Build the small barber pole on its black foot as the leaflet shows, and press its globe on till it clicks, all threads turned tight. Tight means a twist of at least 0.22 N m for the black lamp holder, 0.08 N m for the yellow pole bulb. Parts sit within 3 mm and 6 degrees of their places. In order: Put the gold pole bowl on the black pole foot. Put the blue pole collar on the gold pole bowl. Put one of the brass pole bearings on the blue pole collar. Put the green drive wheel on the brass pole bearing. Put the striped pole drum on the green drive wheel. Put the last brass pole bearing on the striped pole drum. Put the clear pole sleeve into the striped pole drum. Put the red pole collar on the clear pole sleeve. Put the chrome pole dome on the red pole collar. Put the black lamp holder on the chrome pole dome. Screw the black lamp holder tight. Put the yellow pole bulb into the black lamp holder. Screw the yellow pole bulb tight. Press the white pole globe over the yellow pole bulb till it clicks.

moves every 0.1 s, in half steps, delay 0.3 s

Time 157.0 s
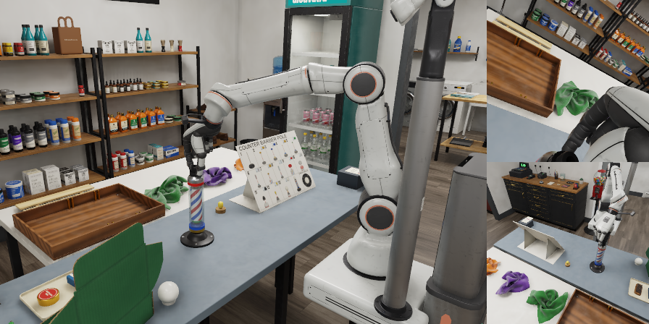C518 R463608560498600498459501591018t523540676i522595677m509564589r485560580l469559572e577526500

R505498502499588496500
R505498502499582496500
R504500501499578496500
R506498500499572496500
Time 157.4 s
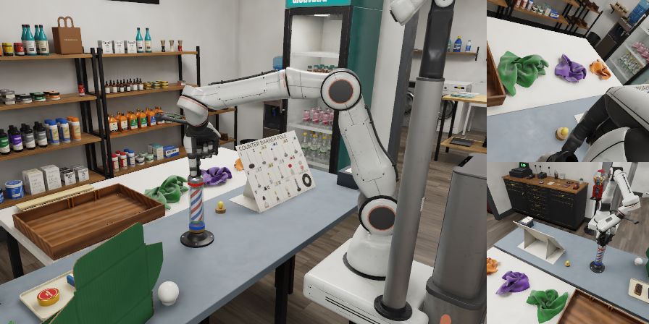C518 R462608560497600500524501597018t524540676i522595677m509564589r485560580l469559572e559534503

R505498502499564498500
R505500502497550499500t499517495r500501499
R507500502497530499500
hold
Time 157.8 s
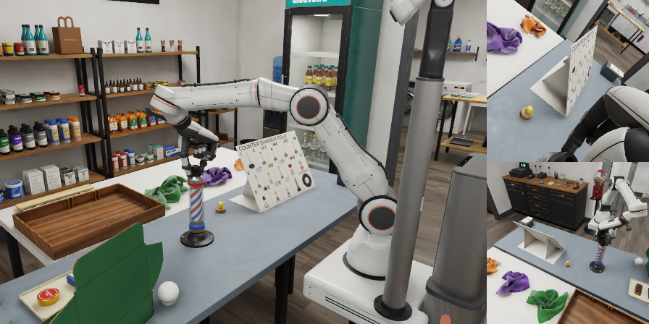C518 R462608560498600502573500569018t523539677i522594677m509564589r485560580l469559572e542546508

R506498500
hold
R504498501500500500500
hold
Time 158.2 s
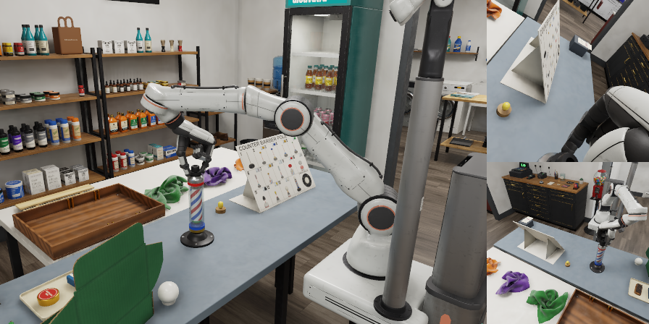C518 R463608561498600502585501553019t522538676i522593677m509564589r486561579l469559572e538550510

Rt502518496i501487497
hold
R504498501500500500500
hold
